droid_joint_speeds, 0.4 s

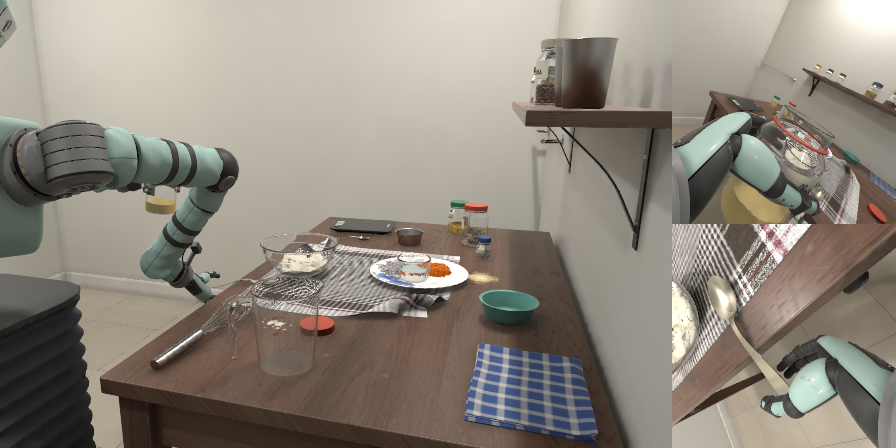R joints 87 38 -122 100 50 -89 -46, 550 -216 -13, 99 -8 -14, -17 -44 -88, 35, tips 13 15 104, 17 63 105, 3 63 105. L joints 63 28 -35 68 131 -53 28, 603 -33 224, -40 -88 -25, -91 42 -4, 73, tips 12 9 103, 17 -80 105, 3 -74 107. Torso joints 206. Camera -612 -887 468, 93 28 -24, 29 -96 0

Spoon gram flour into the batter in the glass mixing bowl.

[0.00, 0.00, 0.00, -0.01, 0.00, 0.02, -0.02, 0.63, 0.001, 0.013, 0.001, 0.000, -0.012, 0.000, 0.000, -0.013, 0.000, 0.00, 0.00, 0.00, 0.00, 0.00, 0.00, 0.00, 0.27, 0.000, 0.000, 0.000, 0.000, 0.000, 0.000, 0.000, 0.000, 0.000, 0.000]
